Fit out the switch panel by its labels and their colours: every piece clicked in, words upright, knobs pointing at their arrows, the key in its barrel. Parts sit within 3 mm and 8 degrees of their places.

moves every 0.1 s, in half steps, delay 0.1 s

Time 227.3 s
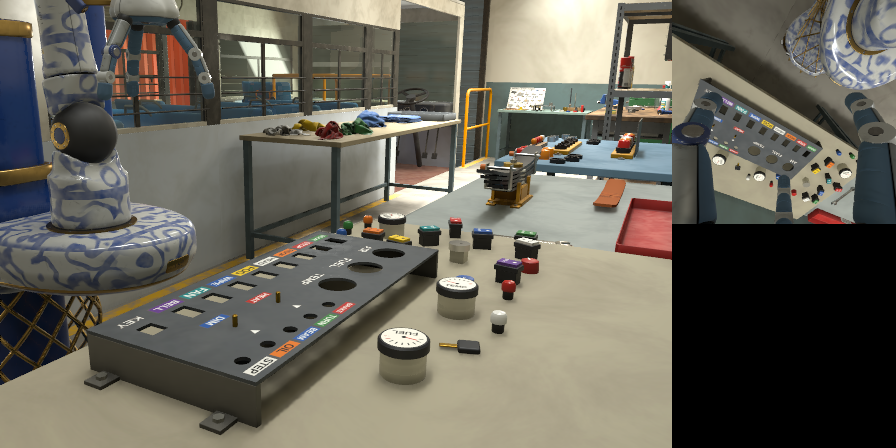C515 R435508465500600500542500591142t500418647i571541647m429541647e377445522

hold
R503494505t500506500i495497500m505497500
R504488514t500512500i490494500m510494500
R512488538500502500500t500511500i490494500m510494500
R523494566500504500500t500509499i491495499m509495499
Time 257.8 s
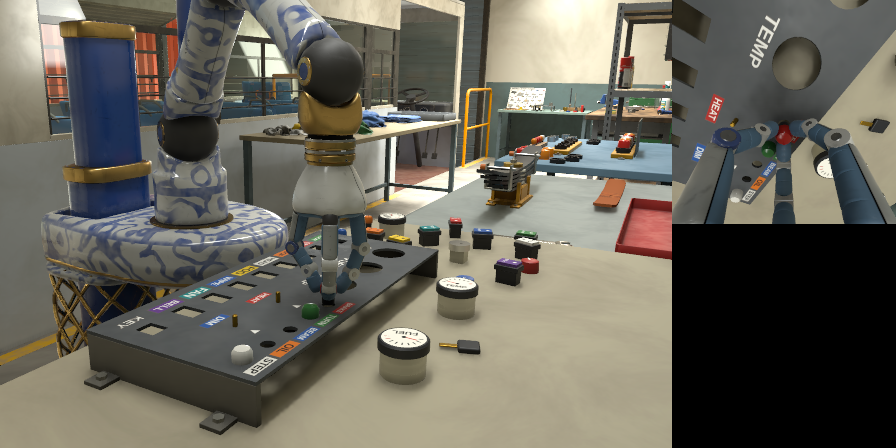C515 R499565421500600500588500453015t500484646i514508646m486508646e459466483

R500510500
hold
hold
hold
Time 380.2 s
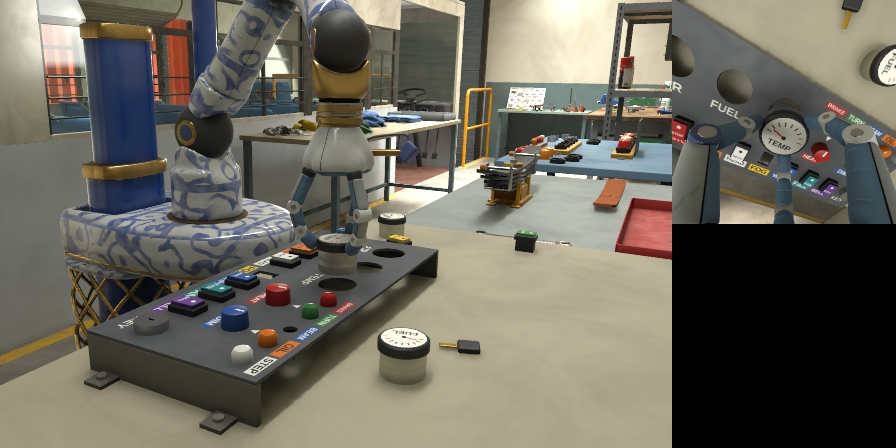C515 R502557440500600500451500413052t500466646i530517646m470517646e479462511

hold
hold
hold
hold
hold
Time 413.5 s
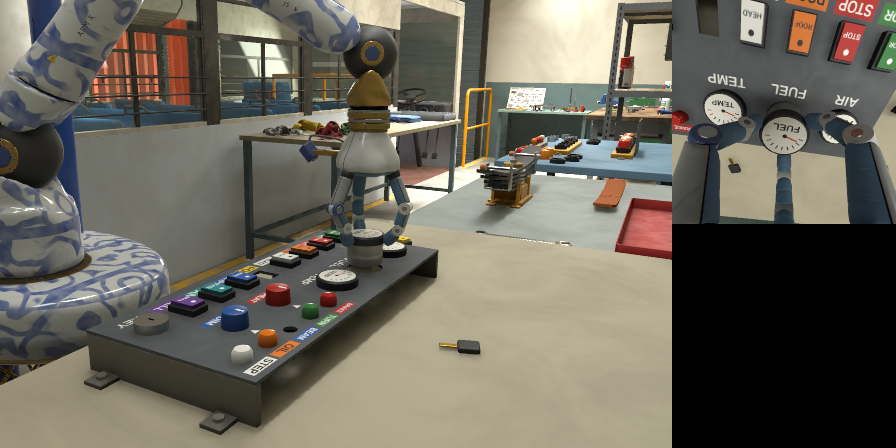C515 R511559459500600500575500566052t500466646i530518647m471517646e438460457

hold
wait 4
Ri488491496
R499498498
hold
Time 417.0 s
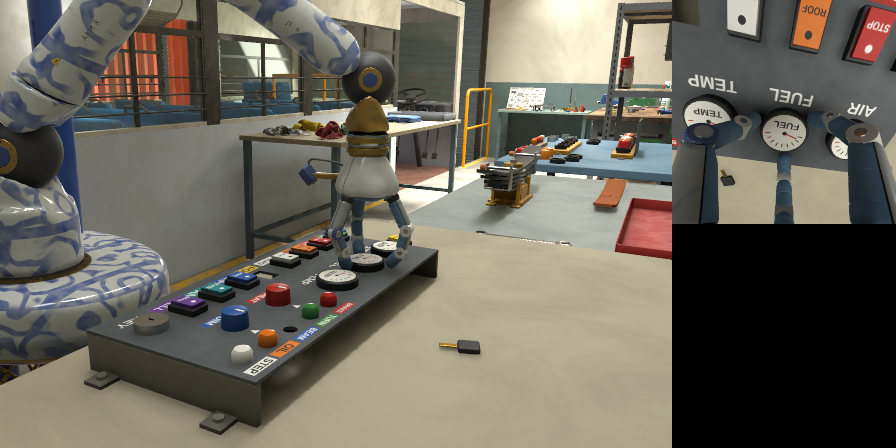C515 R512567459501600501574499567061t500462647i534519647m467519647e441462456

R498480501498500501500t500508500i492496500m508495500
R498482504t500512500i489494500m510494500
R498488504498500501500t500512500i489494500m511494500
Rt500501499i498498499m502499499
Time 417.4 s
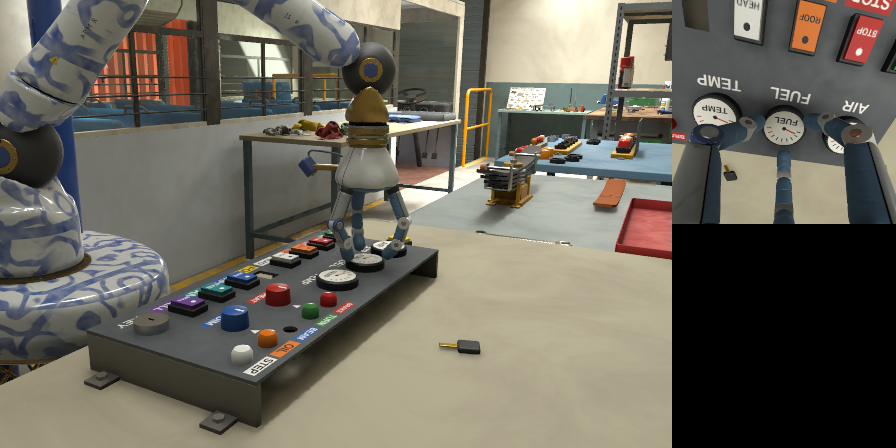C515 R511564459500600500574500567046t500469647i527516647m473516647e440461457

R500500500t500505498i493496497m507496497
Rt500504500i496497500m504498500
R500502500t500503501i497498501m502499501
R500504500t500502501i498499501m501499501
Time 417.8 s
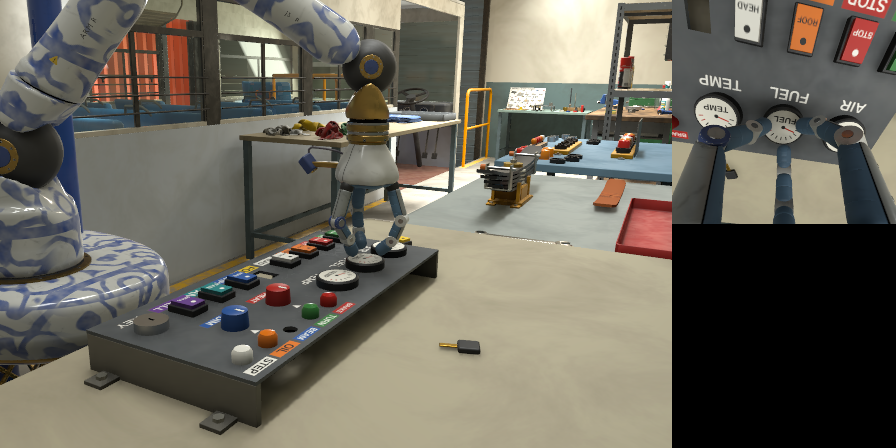C515 R511563459500600500574500567029t500477645i520511645m480511645e440461457

R500512500t500502500i497498499m503498499
R500520500i499500500m501499500
R500526500t500502499i496498499m503498499
R500534500t500501500i500501500m500500501e513510508
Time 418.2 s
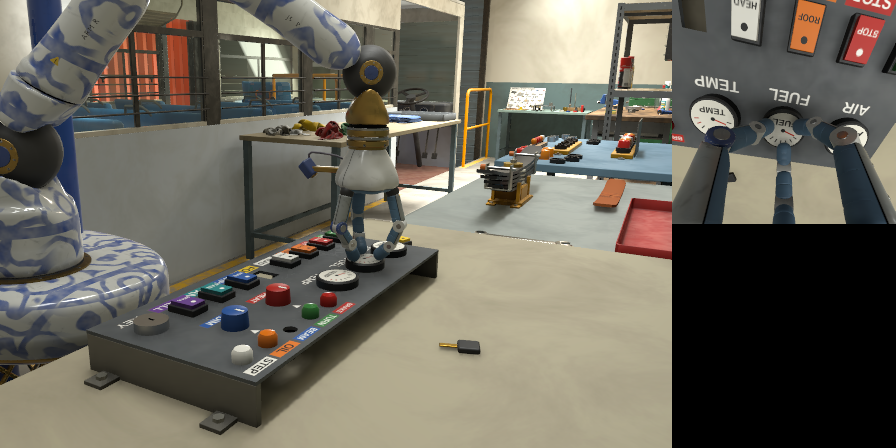C515 R511565459500600500574500567025t500479646i518510646m482510646e441462457

R500536500t500503499i496498499m504498499
R500534500t500507498i492495497m508495497
Rt500508498i490494496m510494496
hold
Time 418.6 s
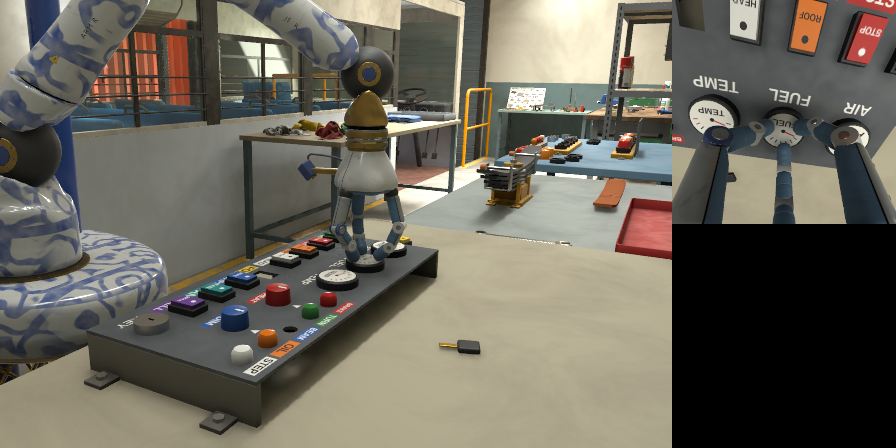C515 R511566459500600500574500567022t500480645i516510645m484510645e441462458

R505526504
R510500510i499499500
R512476521
R517470542502506496500t500498501i504503502m496502502
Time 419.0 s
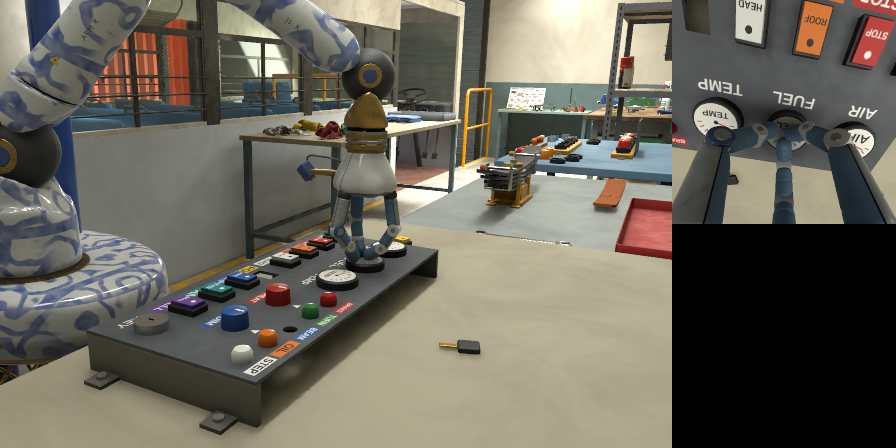C515 R510566458499600499574502567007t500484643i508505641m492505642e441462458

R522474565500512497500t500490503i511507504m488507504
R532488590500518500500t500485503i516509504m484509504
R537494604500524500500t500488502i513508503m487508503
R538496608502528499500
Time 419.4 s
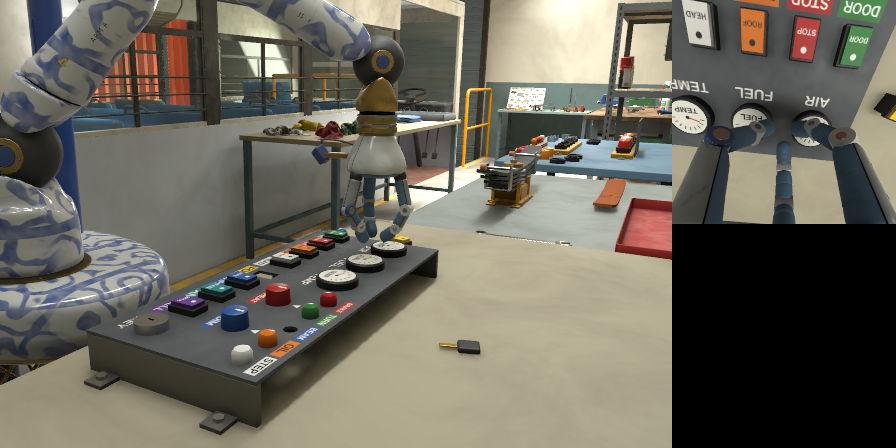C515 R516561472499600500579501561026t500477646i518510645m482510645e443464464

R539500610502528499500
R539504610502528499500
R537510607500528497500i501500500
R531516591500526497500
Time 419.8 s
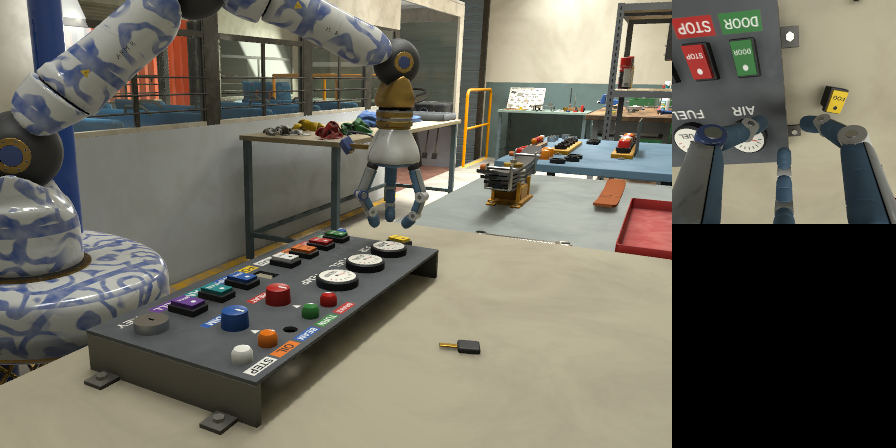C515 R523561493499600500589501546042t500470647i525515646m475515646e450473475

R525524570502520499500
R516530543502512499500
R508532519
R501518504
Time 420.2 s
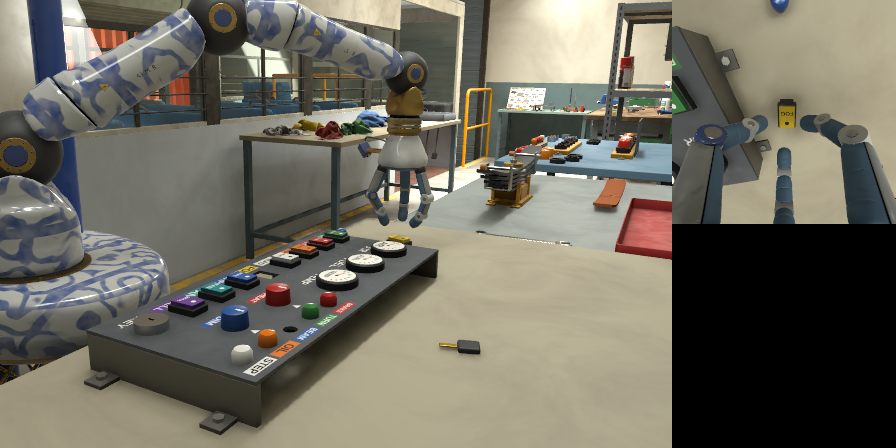C515 R529565511499600500596501530042t500470647i525515646m475515646e456484484

R500506500
R500500500
hold
hold
hold
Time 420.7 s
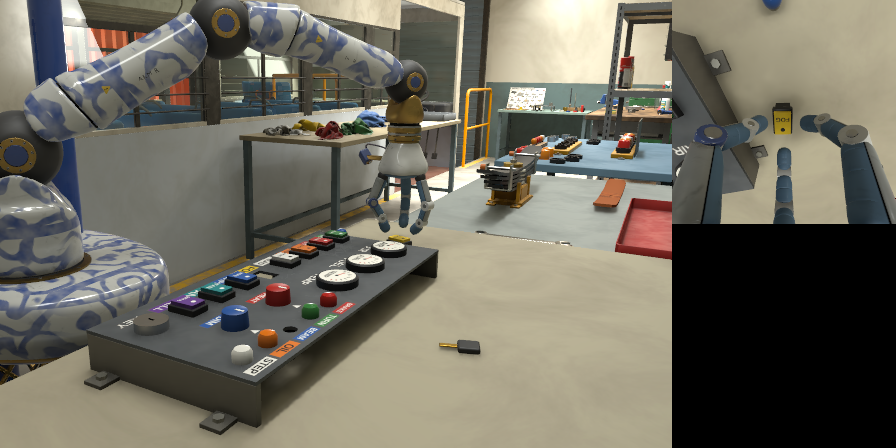C515 R530569512500600500596500529042t500470647i526515646m475515646e456485484

R499508498
R499518498500498500500
R499526498
R499528498t500503500i498499500m502499500
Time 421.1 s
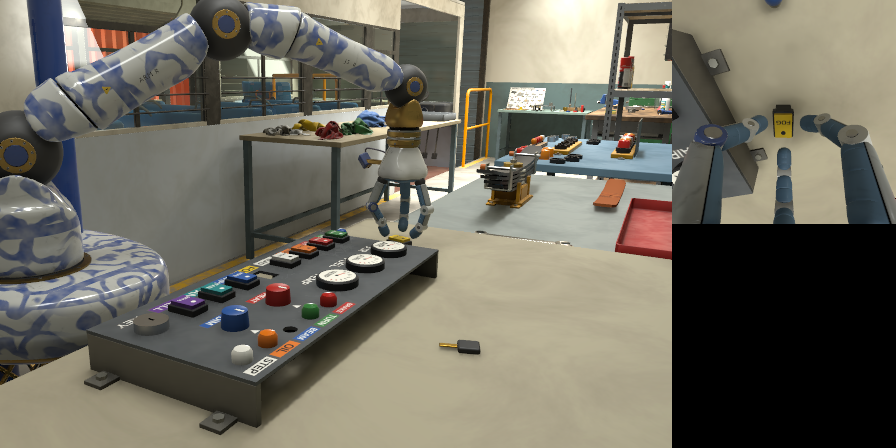C515 R530571512500600500596500530042t500470647i526515646m475515646e456485484

R500524500t500505500i496498500m504497500
R500516500t500505500
Rt500505500i496498500m504497500
Rt500505500i496498500m504498500
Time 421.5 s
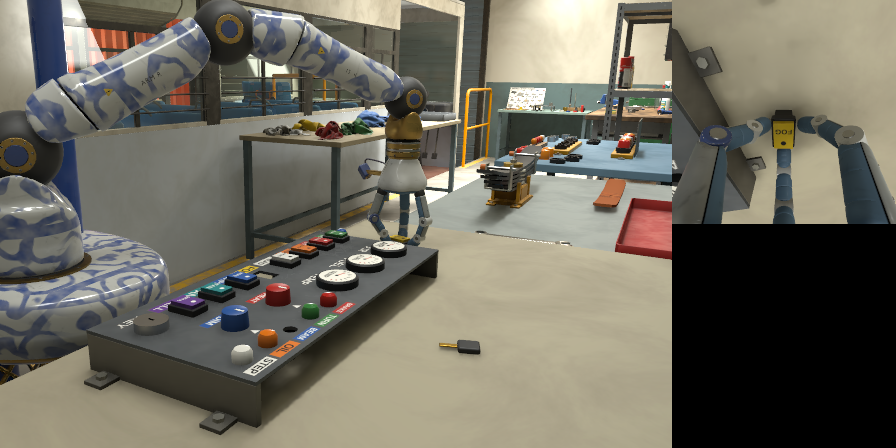C515 R530575512500600500596500530035t500475647i523513646m478513647e457487484

R500500500t500505500i496498500m504498500
Rt500501499i498499499m502499499
R500498500t500504498i494496497m506496497
R500484500t500508496i490494495m510494495
R498466497
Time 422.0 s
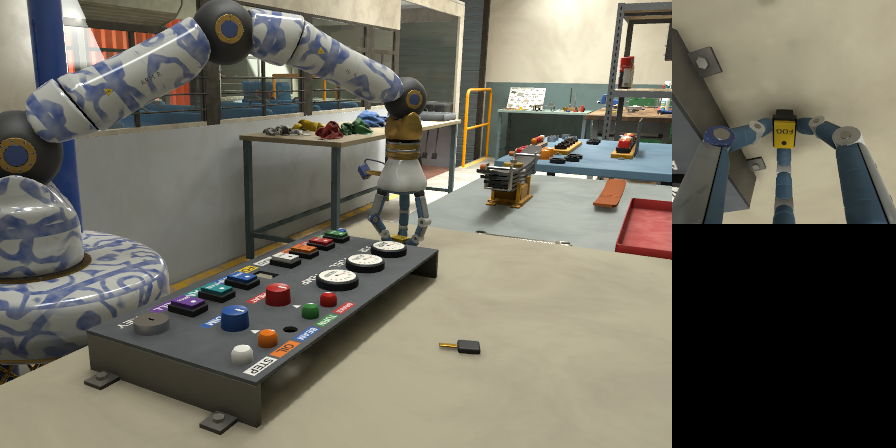C515 R530576512500600500596500530029t500478647i520512646m480511647e457487484

R488442487500498500500
R477428472500496500500i491494496
R456428448500494500500t500508497m510494496
R437442425498492501500e436414462
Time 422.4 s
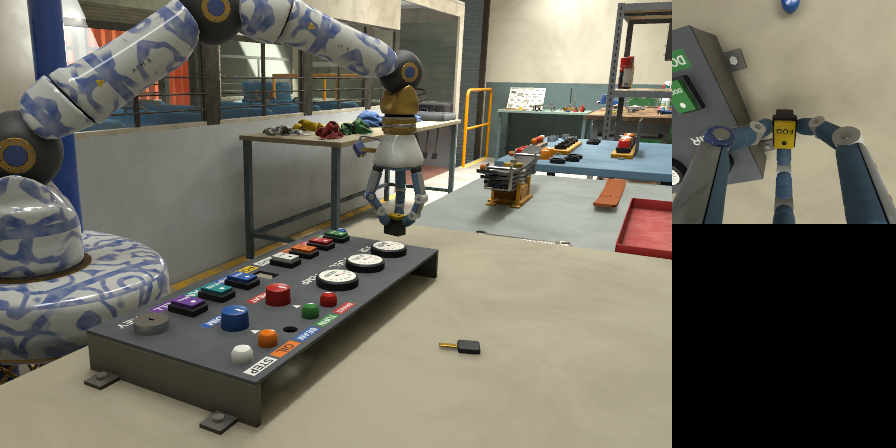C515 R526563508501600500595499532028t500479646i520512646m481511646e453480482

R423460410500490503500e430418457
R417476404500488503500i490494496
R416490403500488503500
R415498401500488503500
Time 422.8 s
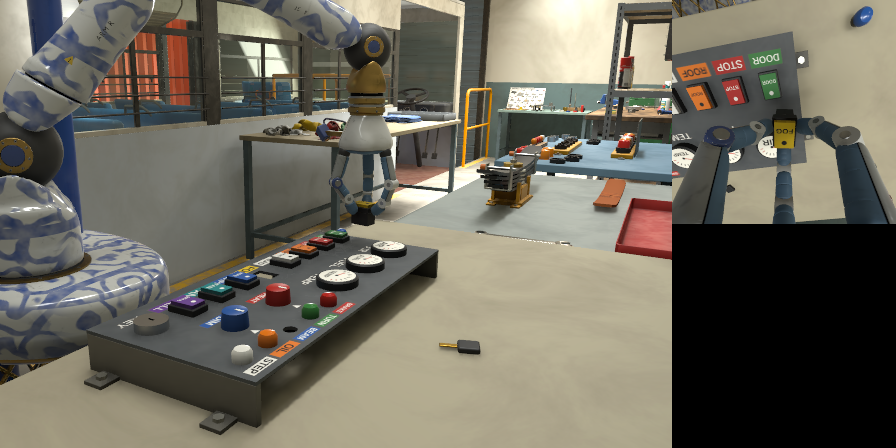C515 R512555491501600500593499538027t500478646i520512646m481511646e439462472

R415500398498488501500
R416500400498488501500
R415502401500490503500
R417506404500490503500
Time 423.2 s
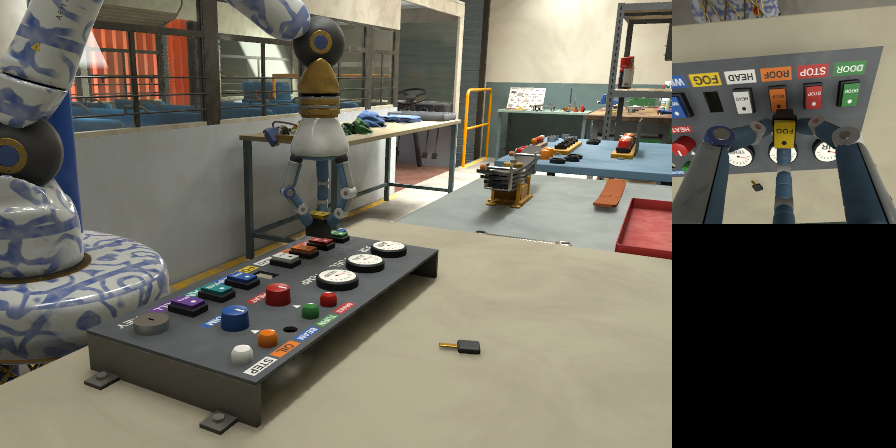C515 R492555467501600500588499547027t500478646i520512646m481511646e423452462

R426512413500490503500
R438518426
R461528452498496501500
R480530475498498501500
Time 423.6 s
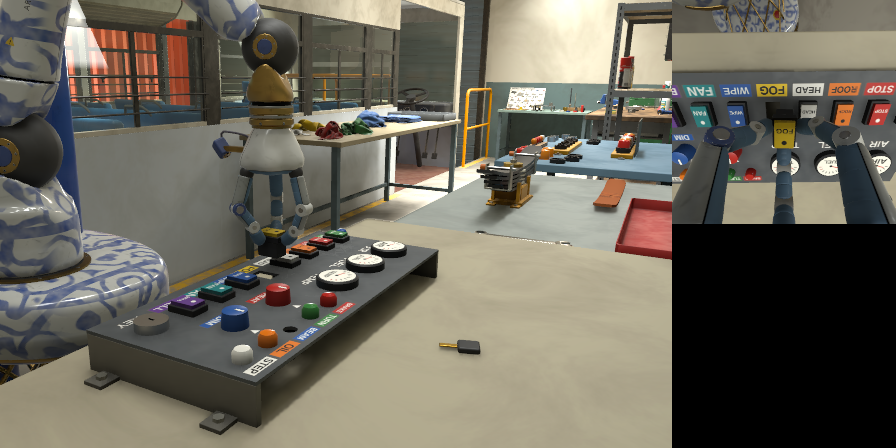C515 R478558450501600501586499551027t500478646i520512646m481511646e412447456

R493520490
hold
hold
hold
hold
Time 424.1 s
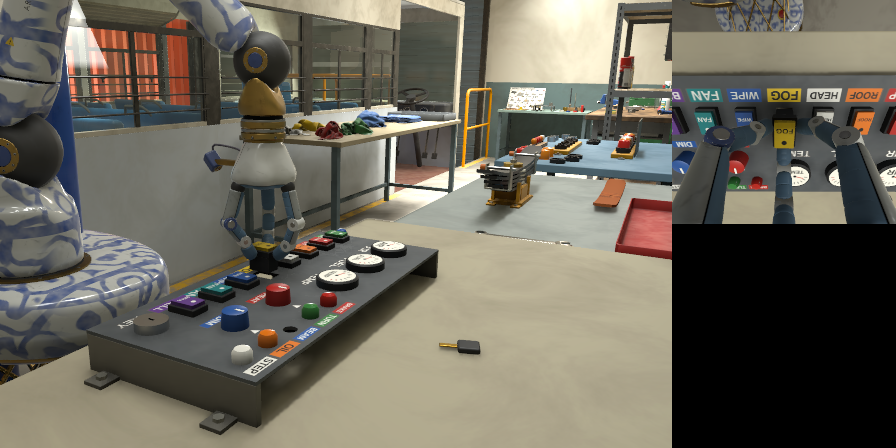C515 R476562448500600500585500552027t500478646i520512646m481511646e413448455

Ri491493496m509494496
hold
hold
R500504500500498497500
R500508500501494494500
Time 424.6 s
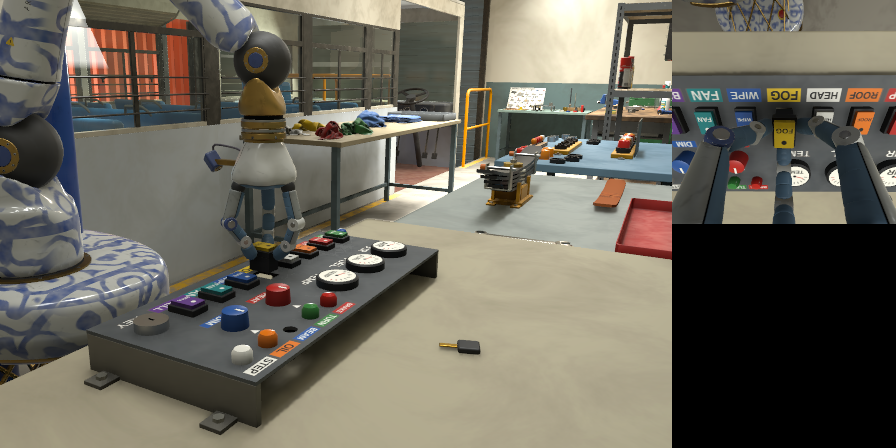C515 R476562448500600500585500552027t500478646i520511646m482510646e413448455

R500508500
R500508500
R500510500
R500510500
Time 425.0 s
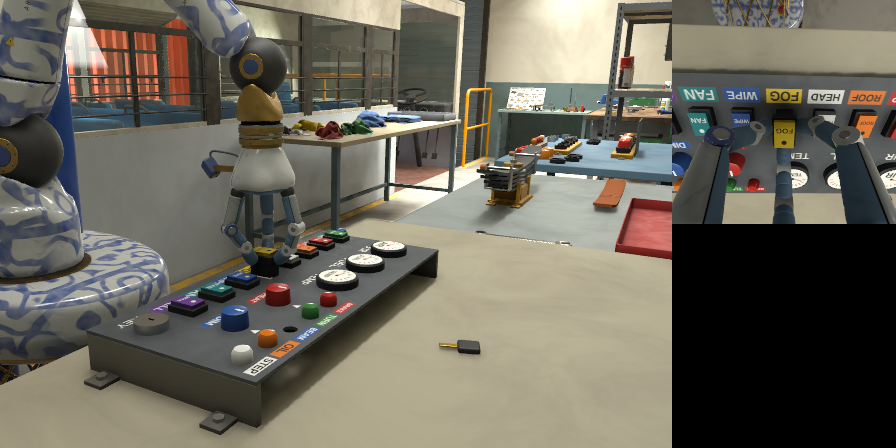C515 R476564448502600500584498554027t500478646i520511646m482510646e413448455

R500506500
hold
hold
hold
R500506500
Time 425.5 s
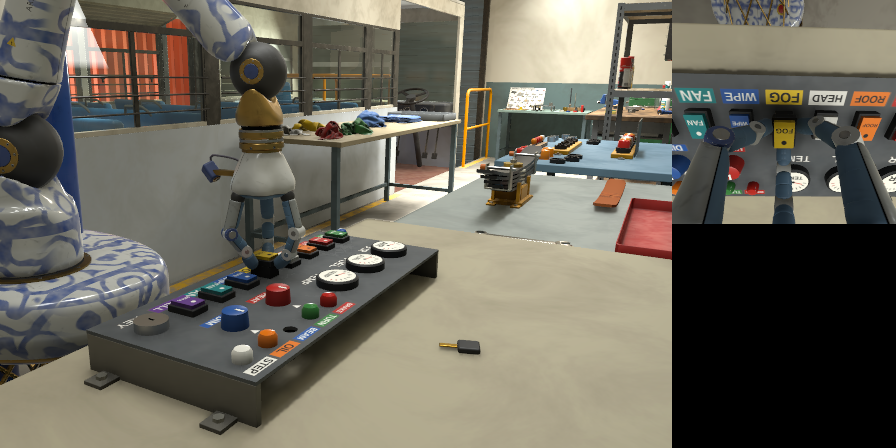C515 R476565448502600500584498554027t500478646i520511646m481510646e414448455

R500512500
R500514500
R501512502t500506498i493495497m507496497
Rt500502499i498498499m502499499
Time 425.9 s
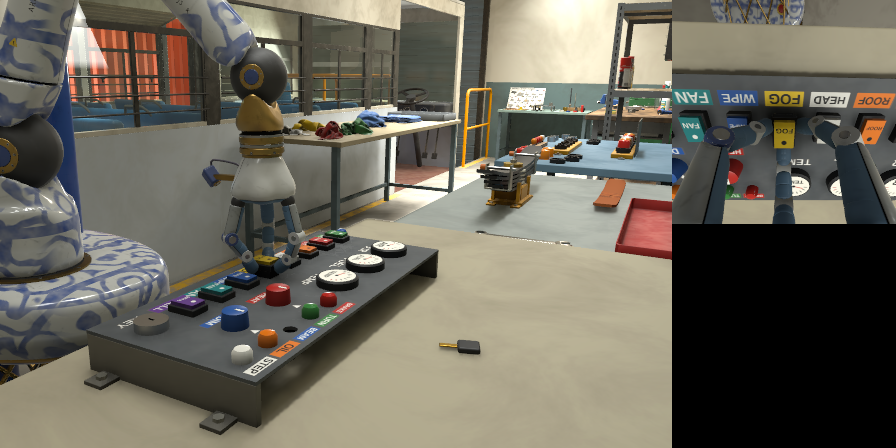C515 R476567448502600500584498554027t500478646i520511646m481510646e415449455

R498502501t500499500i501500500m499500500
Ri501501500m499501500
Rt500499500i502501500m499501500
R500500500t500498500i502501500m498501500
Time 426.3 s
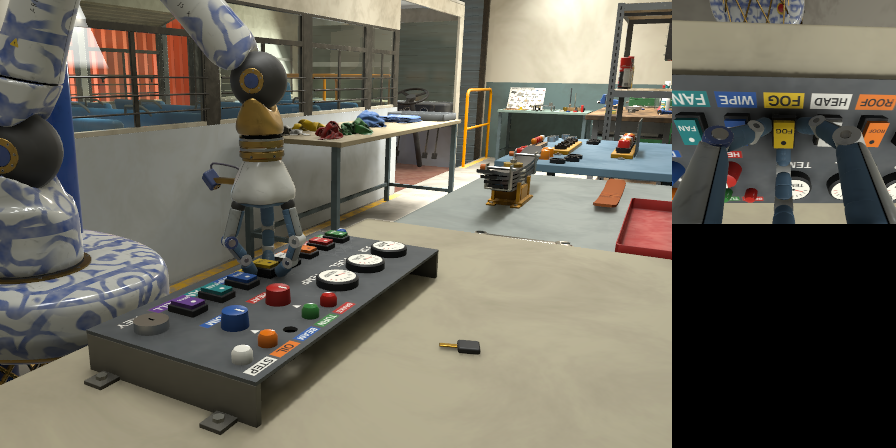C515 R476568448502600500584498554031t500476647i521512646m480511646e416449455

Rt500497500i502501500m498501500
hold
Rm499501500
Rm499501500
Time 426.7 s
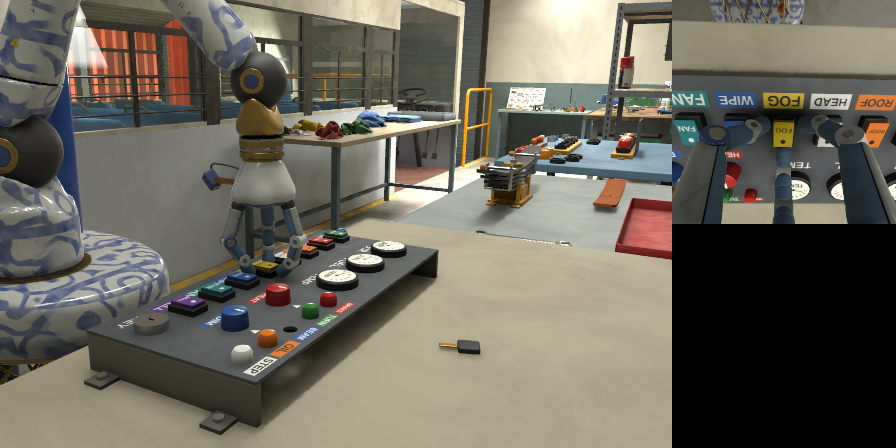C515 R476568449502600500584498554035t500474647i523513646m478512646e416449455

R500498500m499501500
R500488500t500499500
R498478501t500503500i498499500m502499500
R497476502500500503500t500509500i493496500m507496500
R495480503499500506500t500512500i490494500m510494500
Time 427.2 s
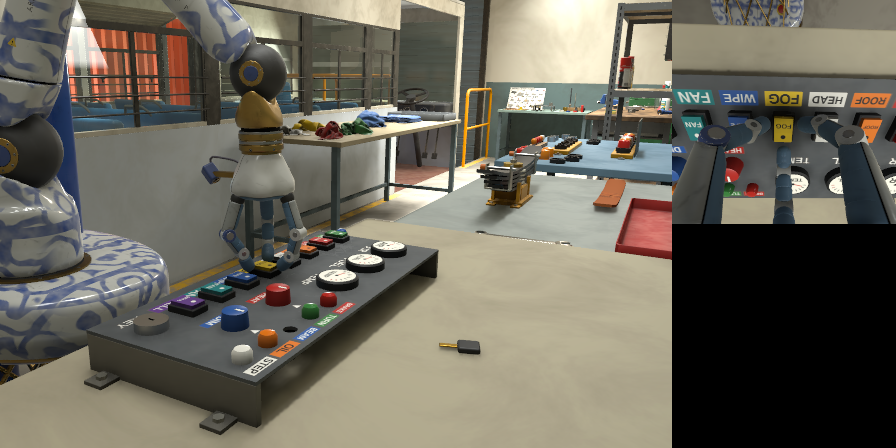C515 R476565449502600500584498554034t500475647i522513646m478513646e414448455

R497488502t500512500i490494500m510494500
R498494501t500502499i498499499m503499499
Rt500505498i493496497m507496497
R500500500t500503500i496498500m504498500
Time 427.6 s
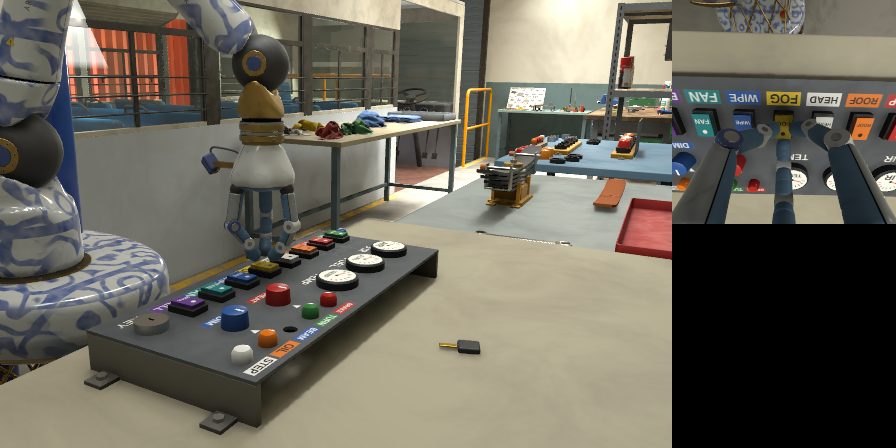C515 R475562449500600500584500554014t500486646i513508646m487507646e413448455

R500502500t500502499i498499499m503499499
Rt500504498i495497497m505497497
R500502500t500499501i501501501m499500501
R500504500t500502500i498499500m502499500
